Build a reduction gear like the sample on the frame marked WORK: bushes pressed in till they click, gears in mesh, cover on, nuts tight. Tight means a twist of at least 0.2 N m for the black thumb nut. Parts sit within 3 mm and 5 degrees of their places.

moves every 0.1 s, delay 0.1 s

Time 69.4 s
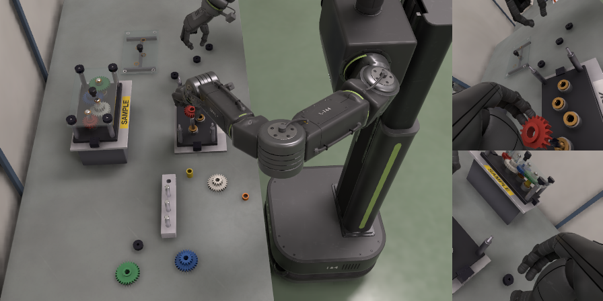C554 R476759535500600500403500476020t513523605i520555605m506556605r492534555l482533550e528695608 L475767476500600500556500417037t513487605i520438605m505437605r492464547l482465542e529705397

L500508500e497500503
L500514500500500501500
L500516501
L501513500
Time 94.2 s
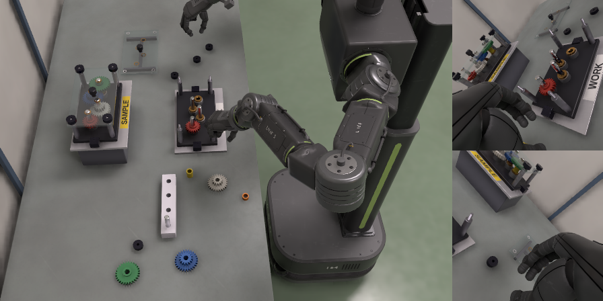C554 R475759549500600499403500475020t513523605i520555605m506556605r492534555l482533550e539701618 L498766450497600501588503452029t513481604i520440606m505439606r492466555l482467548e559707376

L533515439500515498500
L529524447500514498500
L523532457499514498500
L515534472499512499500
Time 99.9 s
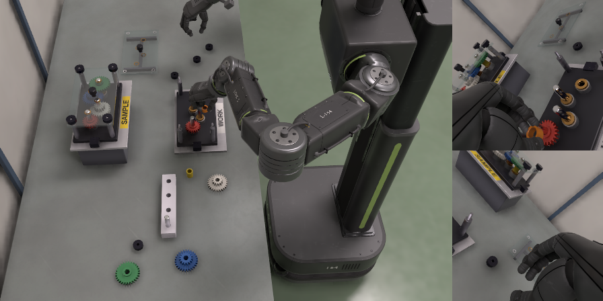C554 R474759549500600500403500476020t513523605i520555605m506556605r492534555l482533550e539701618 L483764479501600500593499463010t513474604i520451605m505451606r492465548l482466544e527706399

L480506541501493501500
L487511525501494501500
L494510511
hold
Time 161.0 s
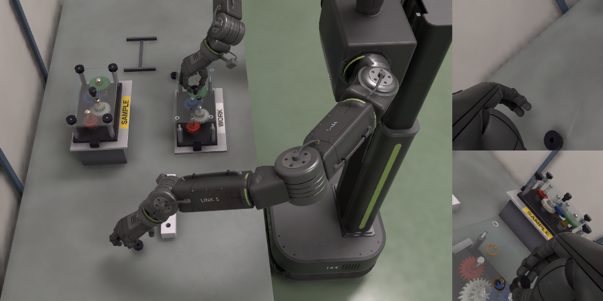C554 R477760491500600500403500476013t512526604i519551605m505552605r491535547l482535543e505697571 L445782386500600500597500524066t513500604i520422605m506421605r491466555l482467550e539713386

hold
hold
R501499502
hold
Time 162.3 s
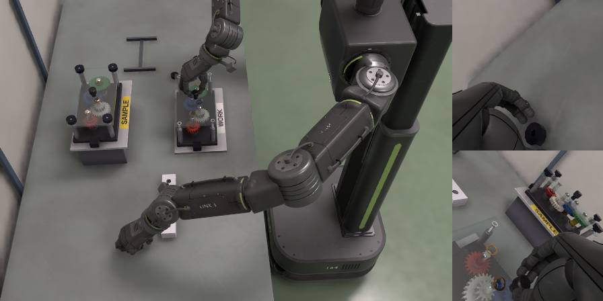C554 R477765491501600500404501471013t512526604i519551605m505552605r491535547l482535543e505700571 L445793386500600500597500524040t513487605i520435605m505435605r491466555l482467550e537718388

R501505501 L501500501t500499500i500501500m500501500r501500500l501500501
R501505501 Lt500494500i500504500m500503500l501500500
R501505501 Lt500502500i500499500m500499500r500500501l500500501
R501505501 Lm500499500
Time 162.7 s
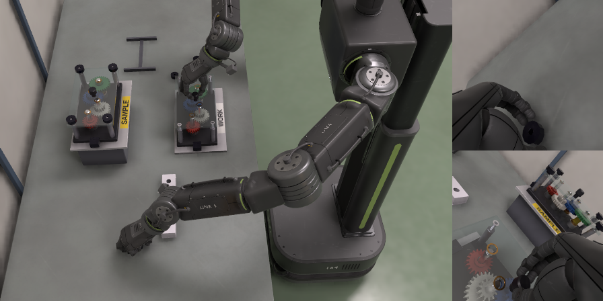C554 R477767491501600500404501471013t512526604i519551605m505552605r491535547l482535543e504701571 L445794386500600500597500524033t513483604i520438605m505437605r492466555l482467550e536718388

R502506501
R501507501
R501505501
hold
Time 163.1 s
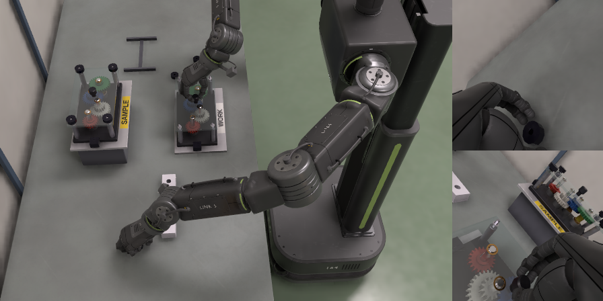C554 R477770491501600500404501471013t512526604i519551605m505552605r491535547l482535543e504703571 L445793386500600500597500524037t513485604i520436605m505436605r492466556l482467550e536718388

hold
hold
Rt500507498i500496499m500497499 Lt500495500i500505500m500505500
R501498501t500499500i500499500m500499500 L501499502500502500500
R501497501i500501500m500501500 L501499502500503500500i500505500
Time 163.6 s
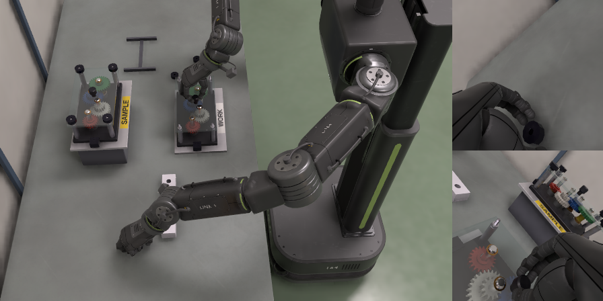C554 R477770491501600500404501471013t512525605i520551605m505552605r491535547l482535543e504703571 L445793386500600500597500524033t513484604i520438605m505438605r492466556l482467550e536718388

R501496501t500499500i499502500m500502500 L501499501500504500500t500496500i500505500m500505500
R502492501t500499500i499503500m500503500 L502498501500503500500t500497500i500505500m500504500
R502488503t500498500i500503500m500503500 L502498501500503500500t500497500i500505500m500505500
R502482509t500492500i500509500m500508500r500500502l500500501 L502499501500503500500t500497500i500505500m500505500
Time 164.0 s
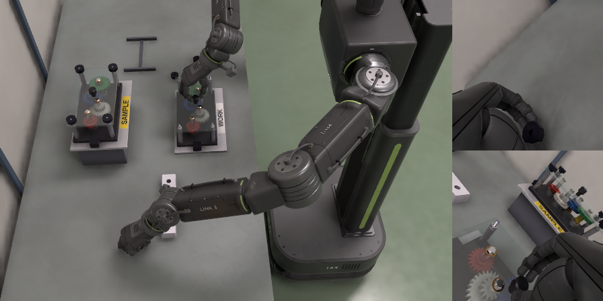C554 R477768491501600500404501471019t512523605i519554606m505555605r491535547l482535543e504702571 L445793386500600500598500520022t513479604i520445605m505444605r492466556l482467550e537719388

R503480519t500491500i501510500m500509500r500499503l500498504 L501498502500504500500t500501500i500505500m500505500
R504484536500501501500r501498504l500499503e514490534 L502496504t500498500i500501500m500501500
R506492552m501504500r500499505e520495547 L504492509t500493499i499502499m500502499r500500499l500500499
R507500563500501500500t501499500l501500501e526501556 L507487520500502500500t501486497i499502499m500503498r500500497l501500498
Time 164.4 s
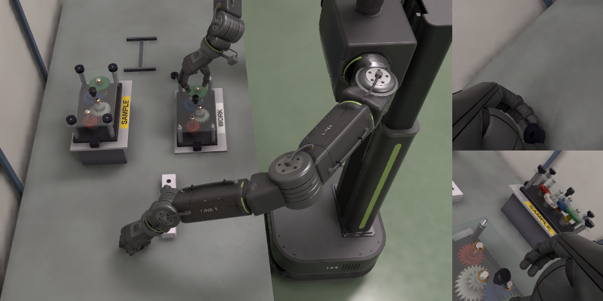C554 R477763498500600500404500471036t512515605i520563606m505563606r492534551l481533546e506699577 L445793387500600500599500517022t513481605i520447606m506446606r492466556l482467550e537719388

R507506567500501500500l500500501e531507559 L510483532i499504499m499504498
R507510568r500500502l500500501e535511557 L513479544500502500500t501487496i499507498m499507497l501500498
R508513567500501499500l500500501e540514556 L516477553500502500500t501488497r500500498l501500498
R508513567l500500501e544515552 L517475558500502500500r500500498
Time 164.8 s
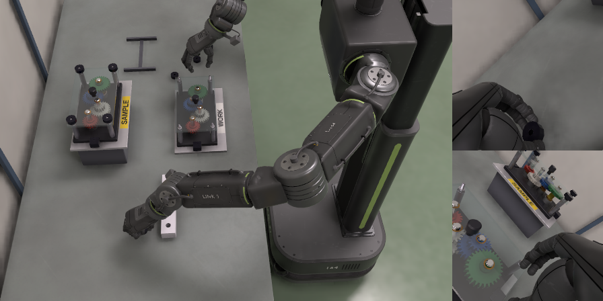C554 R479765522500600499404500472037t513514605i520564606m506564606r491534555l481533547e519701601 L448787399500600500599500515019t513477604i520446605m505446605r492466553l483467548e539714386

R508514567500501500500r500500501l500500501e549516550 L518475560500502500500r500500498l500500498
R508514566l500500501 L519474561500502500500
R507515566501502500500l501500501 L519475561500502500500r500500498l500500498e492485508
R507516565 L518475561500502500500e489485511
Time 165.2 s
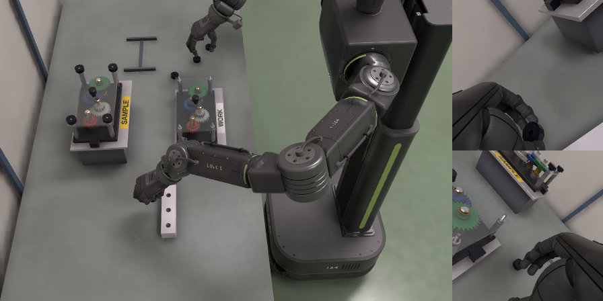C554 R481770544500600499404500473037t513514605i520564606m506564606r491534555l482533549e536707617 L454779419500600500599500513019t513478604i520447605m505446605r492466551l482467546e539709387

R507517565l501500501 L518475561e486485514
R507519562500501500500 L518475561501502499500r500499498l500499499e485484516
R507520557500501500500 L518475561501502500500
R506521543l500499501 L519477561
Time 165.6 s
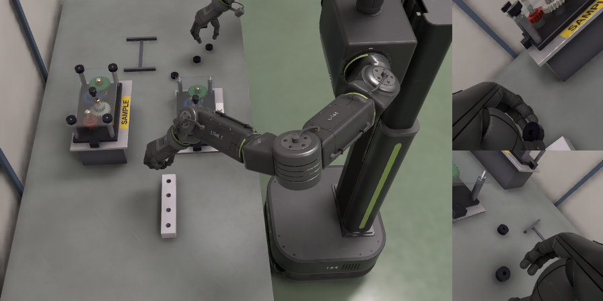C554 R482776563500600499403500474037t513515605i520564606m506564606r491534556l482533549e550713625 L458772437500600500599500511019t513478604i520447605m505446605r492466549l482466544e536705390

R504519527 L518478561500502500500
R502513513 L518480559500502499500r500499499l500499499e477485530
R501507505 L517483555500502499500e479484530
L514490544500502499500
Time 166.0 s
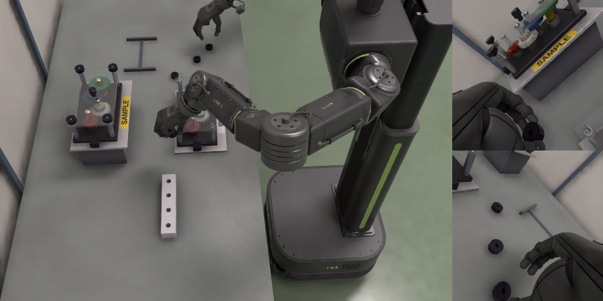C554 R483782572500600499403500475037t513514605i520564606m506564606r491534556l482532550e559717628 L464764459500600500600500509019t513478604i520447605m505446605r492465548l482465543e528699400

L511496532500502500500
L507500518
hold
hold
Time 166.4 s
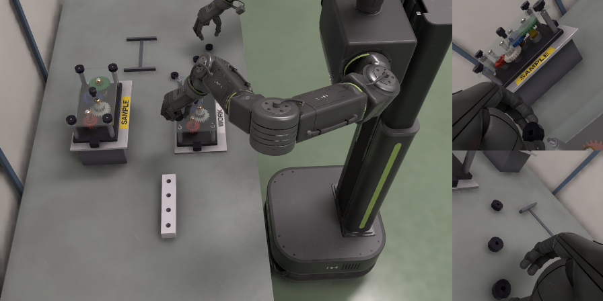C554 R483782572500600499403500475037t513514605i520564606m506564606r491534556l482532550e559717628 L467763468500600499600500507019t513478604i520447605m505446605r492465548l482465543e524697404

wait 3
R501499499
R501499498 L501500497
R501499497
L501500497
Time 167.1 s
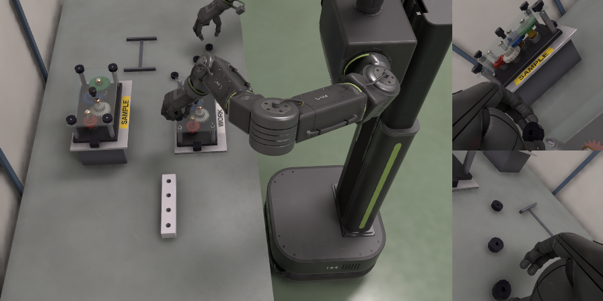C554 R483782572500600499403500475037t513514605i520564606m506564606r491534556l482532550e559717628 L467764468500600500600500507019t513478604i520447605m505446605r492465548l482465543e524698404

hold
Lt500488497m500506498r499499499
hold
hold
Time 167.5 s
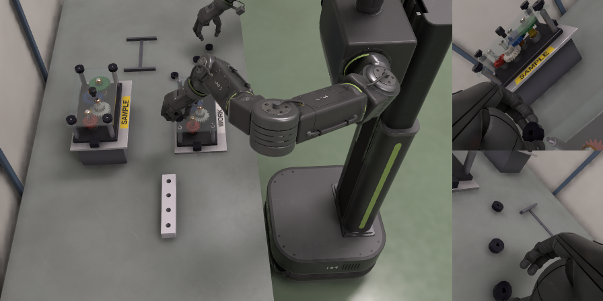C554 R483782572500600499403500475037t513514605i520564606m506564606r491534556l482532550e559717628 L467764467500600500600500507019t512478604i520447605m505446605r491464547l482465543e524698404

R502509498 L500508500501494500500
R502518497501501501500 L500515500501489501500
R502525498 L500518500501487501500
R501525499e490506497 L500514499500490500500e494507505
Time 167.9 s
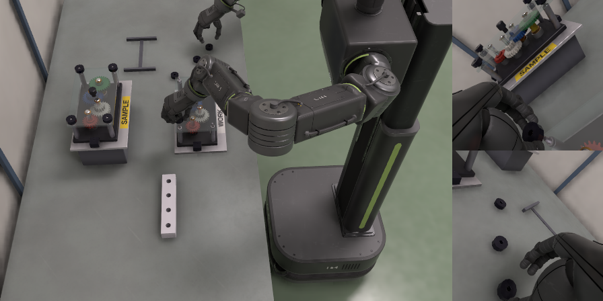C554 R483785571500600500403500475037t513515605i520564606m506564606r491534556l482532550e558717628 L466767467500600500599500514019t512478604i520447605m505446605r491464547l482465543e523699405

R501521499e492507498 L500509500500499500500e497505502
R502516499 L501505500500508500500e501502498
R502509499 L501502500500514500500
L502501500500516500500
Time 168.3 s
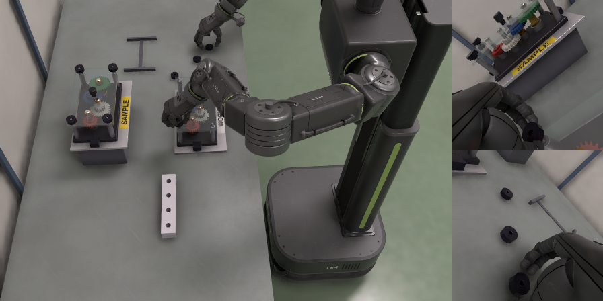C554 R483793571500600500403500476037t513515605i520564606m506564606r491534556l482532550e555719627 L466770468500600500599500512019t512478604i520447605m505446605r491464547l482465543e522701406

L503501500500517500500
L503501499500517500500
L502502499500518500500
L501503499500517500500
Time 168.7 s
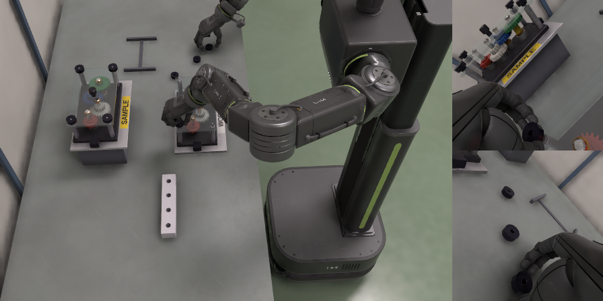C554 R483793571500600500403500476037t513515605i520564606m506564606r491534556l482532550e555720627 L467771468500600500600500493019t512478604i520447605m505446605r491464547l482465543e525702403

L500504499501515501500
L500504499501511501500
L501503499501507500500
hold
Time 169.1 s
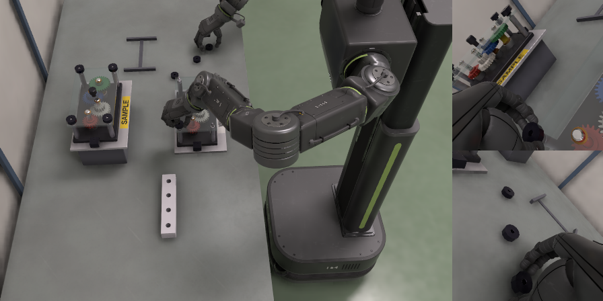C554 R483793571500600500403500476037t513515605i520564606m506564606r491534556l482532550e555720627 L466772468500600500598500479019t512478604i520447605m505446605r491464547l482465543e526703401

L501500499500501500500
hold
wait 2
R500500499500499500500t500506500i500494500m500494500 L501499500t501494499i499503499m500503499
R500500499500498500500 L501498500t499500500i500501500m500501500
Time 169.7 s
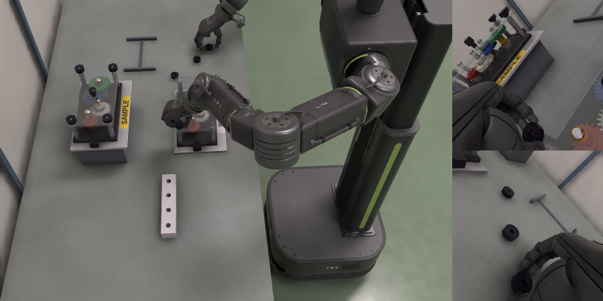C554 R483793571500600500403500476037t513515605i520564606m506564606r491534556l482532550e555719627 L466772468500600500597500477019t512478604i520447605m505446605r491464547l482465543e526703400

R500500499500497500500i500493500m500494500 L501497499t500501500i500499500m500499500
R501500499500496500500t500505500i500493500m500494500 L501495499t500501500i500498500m500498500
R501499500500496500500t500505500i500493500m500494500 L501492499t500502500i500497500m500497500e501493501
R501499500500496500500t500505500i500493500m500494500 L502488498t500502500i500497500m500497500
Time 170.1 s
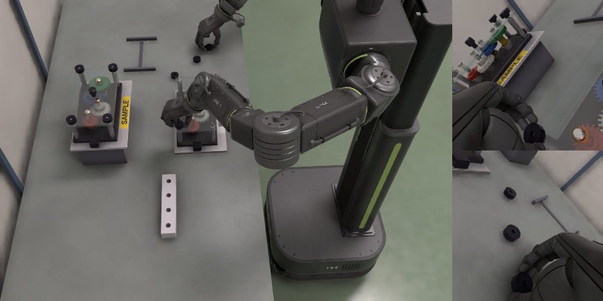C554 R483793571500600500404500472022t513521605i520555606m506555606r491534556l482532550e555719627 L466771468500600501597500477023t512481605i520445605m505444605r491464547l482465543e526702400

R501499500500497500500t500503499i500497499m500498499 L506484491500499500500t500505500i500494500m500495500r500501503l500501502
R501499499500497500500t500508498i499496498m500498498r500500499l500500499 L510481481500497500500t501502500l501502503
R501496497500497500500t501513496i499495497m499496497r500500497l501500498 L516480467500496500500i500496500r500502506l500502505
R502492492500497500500t501514496i499494498m499495498 L521480457500495500500l500501502
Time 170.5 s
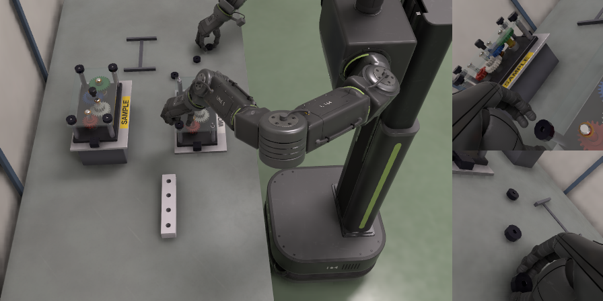C554 R483793571500600500405500468020t513522605i520554605m505555605r491534555l482532549e555719627 L469765463500600500598501480032t512484605i520439605m505439605r491465550l482467546e531699396

R502485482i499493498m500494498l501501498 L525482450500495499500r500500503l500500502e542496464
R502479471500498500500m500494498r500500498l501500498 L527483447500495499500r500500502l501500501
R502473460500498500500i498492498r500500498 L527485446499495499500
R503470452500497500500r500500498l500500498 L526487448499496500500r500500502l501500501
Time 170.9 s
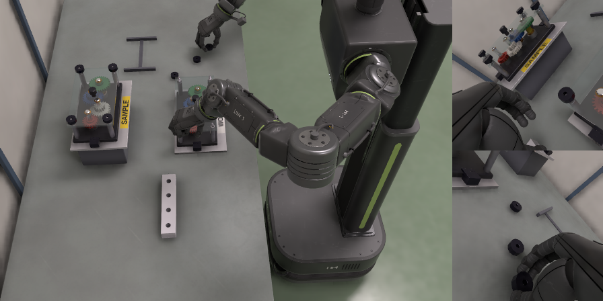C554 R483789565500600500406500466019t513523604i521554605m505555605r492534552l483533547e553719626 L476760449500600501599501485032t513483605i520439605m505439605r491466554l482467548e542699387

R503469448 L521494458499496500500l500500501
R503469447500498500500r500500498l500500498e461486482 L516501470500497499500l500500502
R503469447500498500500e458482478 L509504483500498499500
R502468448500497500500
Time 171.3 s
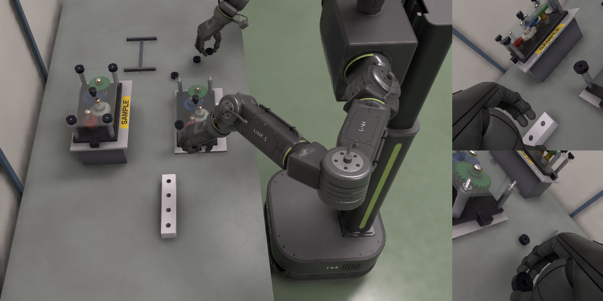C554 R484779548500600500407500464019t513522604i520554606m505554605r492533550l482533545e543716622 L483758435500600500599500489032t513483605i520439605m505439605r491466555l482467549e556703378

R503469447r500501498l500501499
R504470447499497500500
R504471446 L502499500
R504474448499498500500e463480462
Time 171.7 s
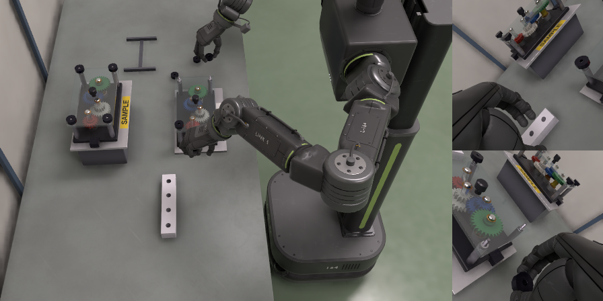C554 R485767528500600500408500461019t513522604i520554606m505554605r492534548l482534544e526708610 L483759434500600500599500489032t513483605i520439605m505439605r491466555l482467550e558703377

R503483457500498500500
R502492468500498500500r500501499l500501499
R502498482
hold
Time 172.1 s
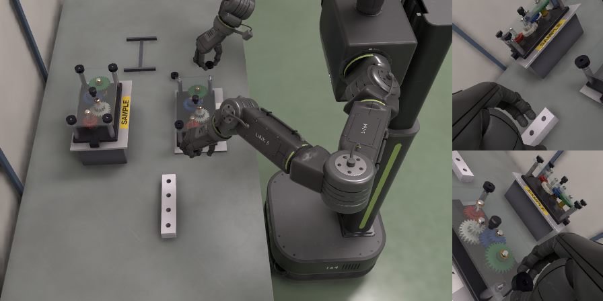C554 R486763516500600500409500459019t513522604i520554606m505554605r492535548l482535543e518704600 L483759434500600500599500489032t513483605i520439605m505439605r491466555l482467550e558704377

hold
hold
hold
hold
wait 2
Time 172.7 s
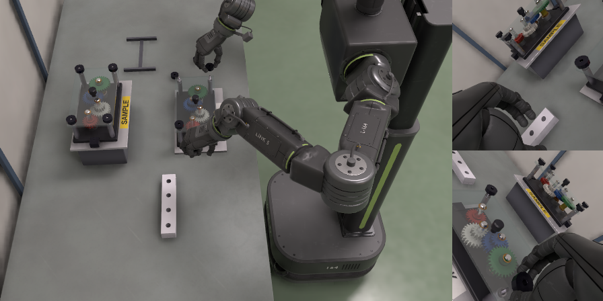C554 R486763516500600500409500459019t513522604i520554606m505554605r492535547l482535543e517704600 L483759434500600500599500489032t513483605i520439605m505439605r491466555l482467550e558704377

L501499502
R501500502
hold
hold
hold
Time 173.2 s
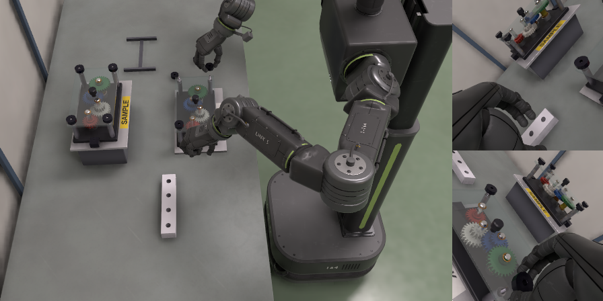C554 R486764516500600500409500459019t513522604i520554606m505554605r492535547l482535543e518704600 L483759434500600500599500489032t513483605i520439605m505439605r491466555l482467550e558704377

R501499500
hold
R501503499500497500500
R502511498500492501500
R502516498500488501500
R502516498500488501500r499501499
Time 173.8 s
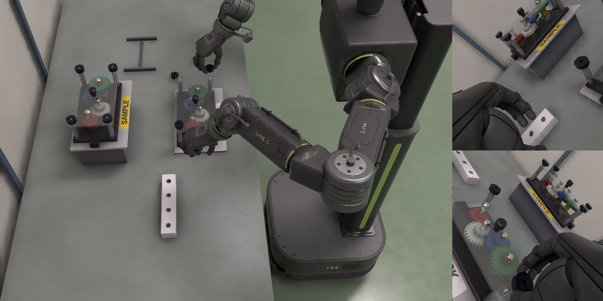C554 R486766515500600500412500453019t513522604i520554606m505554605r492535547l482535543e517706600 L483759434500600500599500489032t513483605i520439605m505439605r491466555l482467550e558704377

R501511499500494501500
R500506500499503500500
R500503501499511500500
R501502501500515500500
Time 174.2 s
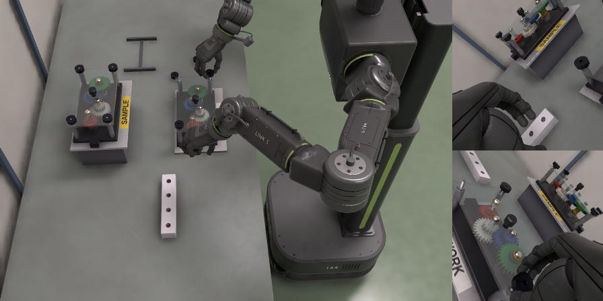C554 R486769515499600500413499450019t513522604i520554606m505554605r491536547l482535543e517708600 L483759434500600500599500489032t513483605i520439605m505439605r491466555l482467550e558703377

R502501501500517500500
R502501501500518500500
R502501500500518500500e490496486
R501503500500517501500e489490481
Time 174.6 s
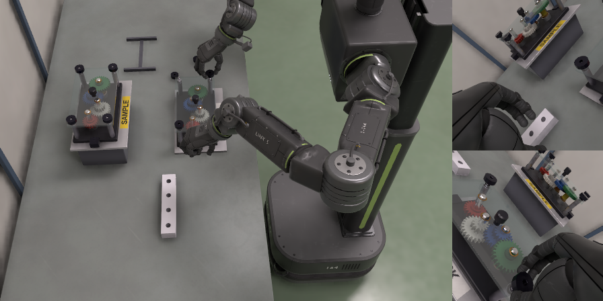C554 R486770515500600500405500468019t513522604i520554606m505554605r491536547l482535543e515709598 L483759434500600500599500489032t513483605i520439605m505439605r491466555l482467550e558703377

R501504500500516501500e490487482
R501504500500513500500e492489484
R501503500500509500500e494493487
hold
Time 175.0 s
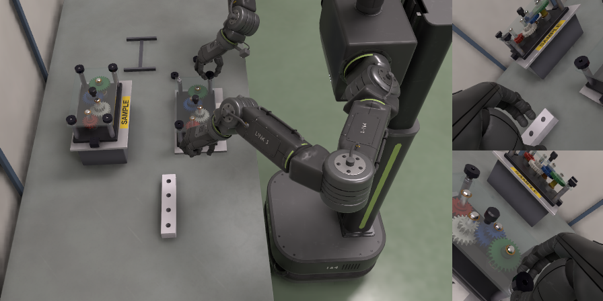C554 R486771515499600499401499485019t513522604i520554606m505554605r491536547l482535543e512706593 L483759434500600500599500489032t513483605i520439605m505439605r491466555l482467550e558703377

hold
hold
hold
R501499500t501509498i499494499m500496499
R501498500t500503500i500498500m500499500e500493497
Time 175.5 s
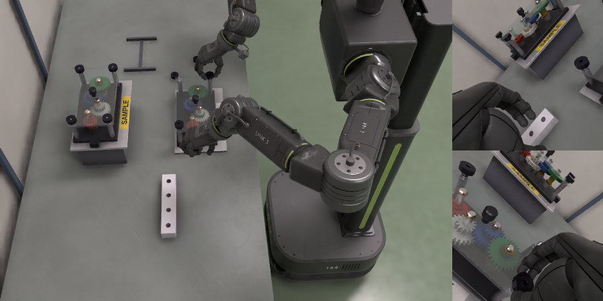C554 R486772515499600500401499487019t512522604i520553606m505554605r491536547l482535543e511705591 L483759434500600500599500489032t513483605i520439605m505439605r491466555l482467550e558703377

R501497500t500499500i500501500m500501500
R501495500t500499500
R501492500t500498499i500502499m500502499
R501489503t500498500i500503500m500502500
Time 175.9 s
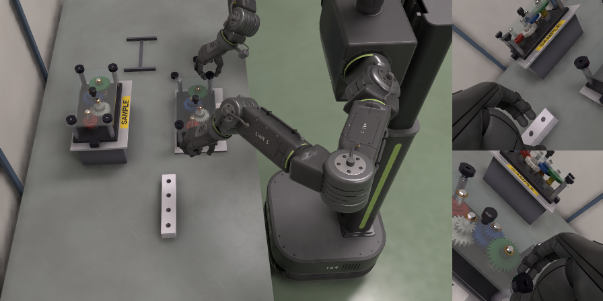C554 R486771515499600500401499487023t512520605i520555606m505556605r491536547l482535543e512703591 L483759434500600500599500489032t513483605i520439605m505439605r491466555l482467550e558703377

R498489512500499500500t500495500i500507500m500506500r500499501l500500501
R495492523500498500500t501494500i500509500m500507500l501498502
R491499536500497500500t501496500r500500504l500498504
R488507545500496500500i500503500r500499503l500499503e529508538
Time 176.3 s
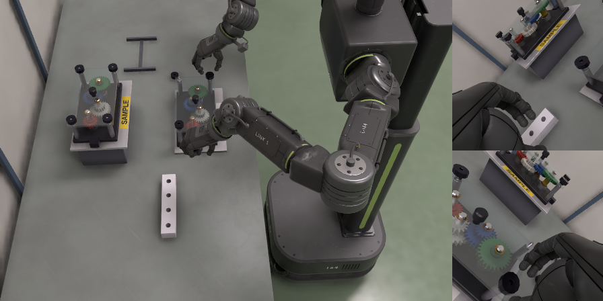C554 R485768519499600500401499486034t512516604i520562606m505562605r491535548l482534544e514702594 L483759434500600500599500489032t513483605i520439605m505439605r491466555l482467550e558703377

R487513550500496500500r500499506l500500502e533510540
R486516551500496500500l501500501
R486517551500497500500l501500501
R487517551500497500500r500500502l501500501
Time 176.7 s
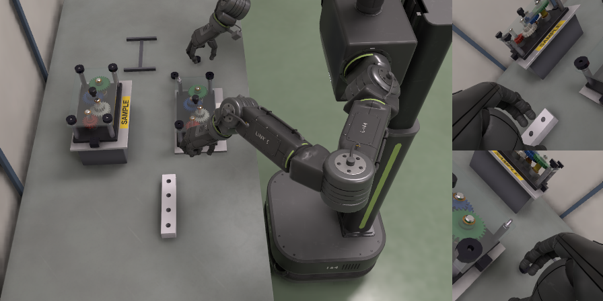C554 R479773537500600499402500481037t513515604i520564606m505564605r491534554l482533547e527706610 L483759435500600500599500489032t513483605i520439605m505439605r491466555l482467550e558703377

R487518551500497500500l500500501
R488519549500496500500l500500501
R490518539l500500501
R493516528500497500500l500500501
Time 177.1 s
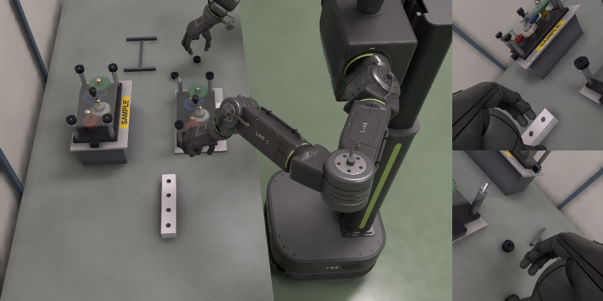C554 R475779553500600499403500477037t513515604i520564606m505564605r491534555l482533548e537711619 L483759435500600500599500489032t513483605i520439605m505439605r491466555l482467550e558703377

R496510515l500500501
R499505507
Rl501500501
hold
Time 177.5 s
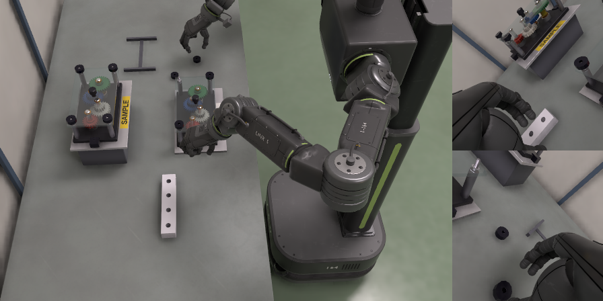C554 R474782557500600499403500475037t513515604i520564606m505564605r491534555l482533550e539712620 L483759435500600500599500489032t513483605i520439605m505439605r491466555l482467550e558703377

hold
hold
hold
R501499499
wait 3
R501509499501500500500
R501519498
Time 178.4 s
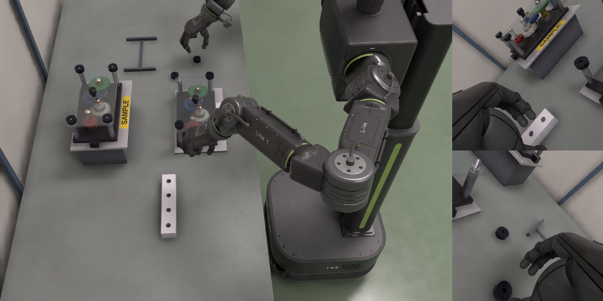C554 R474782556500600499403500475037t513515604i520564606m505564605r491534555l482533550e539712620 L483759435500600500599500489032t513483605i520439605m505439605r491466555l482467550e558703377

R501526498
R501526499
R501522500
R502517500e497512498 Le499501500
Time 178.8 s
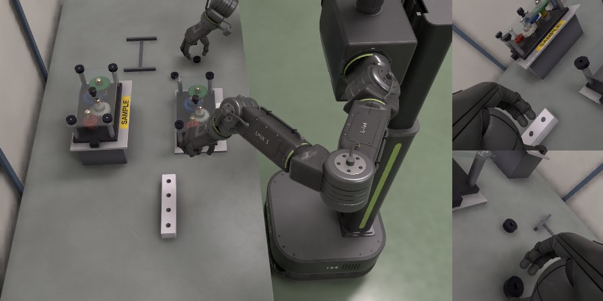C554 R473791556500600500403500475037t513515604i520564606m505564605r491534555l482533550e536715618 L483759435500600500599500489032t513483605i520439605m505439605r491466555l482467550e558703377

Re499511499
R501504501 Le499497501
hold
hold
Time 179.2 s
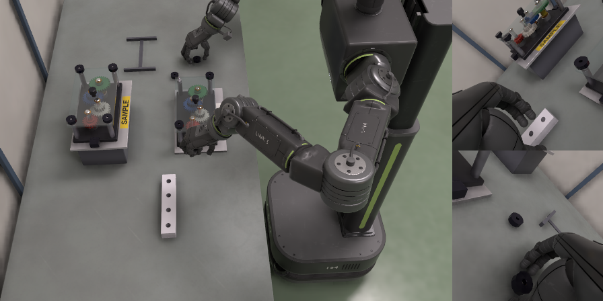C554 R474793556500600500403500475037t513515604i520564606m505564605r491534555l482533550e536718618 L483759435500600500599500489032t513483605i520439605m505439605r491466555l482467550e558704377

hold
hold
R501500500500501500500t500505500i500494500m500495500
R501500500500502500500
R501500499500503500500i500494500
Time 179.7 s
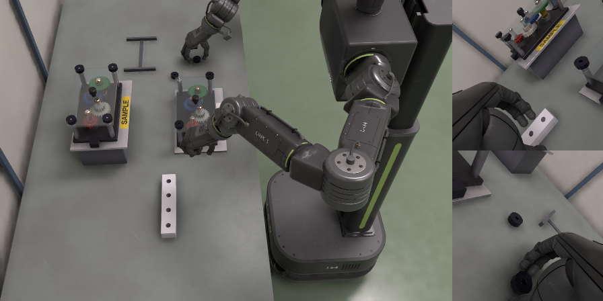C554 R474793556500600500403500476033t513517604i520561606m505562605r491534555l482533550e536718618 L483759435500600500599500489032t513483605i520439605m505439605r491466555l482467550e558703377

R501499499500503501500t500504500i500493500m500495500
R501499500500503501500t500504500i500494500m500495500
R501499500500504500500t500504500i500493499
R501499500500504500500t500499500i500498499m500495500
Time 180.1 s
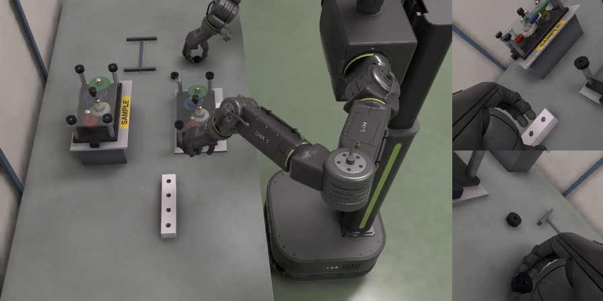C554 R474793556500600500402500480022t513521605i521554606m505555605r491534555l482533550e536718618 L483759435500600500599500489032t513483605i520439605m505439605r491466555l482467550e558703377

R501499499500503500500m500495500
R500496498t500505499i499497499m500499499
R500491495500500500500t501512498i499495499m500499499r500500498l500500499
R497483485500499500500t501510498m500500499l500500498
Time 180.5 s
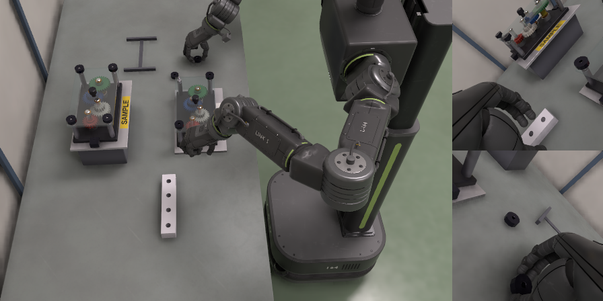C554 R473792555500600500402500482021t513520605i520553605m505554605r491534555l482533550e535718618 L483759435500600500599500489032t513483605i520439605m505439605r491466555l482467550e558703377

R494477475500498500500t501509498i499495499m500498499r500500497
R492470465500498500500i499494498m500497498l501500498e475487481
R490465458500498500500r500500498l501501498e471483477
R489463454500498500500r500500498e469480473
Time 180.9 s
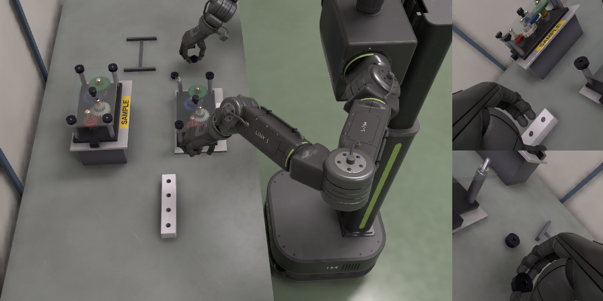C554 R471784545500600500402500480020t513521604i520553605m505554604r491534552l482533547e529714613 L483759435500600500599500489032t513483605i520439605m505439605r491466555l482467550e558703377

R489463453500498500500e470480472
R489462453499497500500t501510498r500500498l500500498e471479468
R489463453i499494499m500497500r500500498
R488464452499498500500t501511497m500496499r500500498
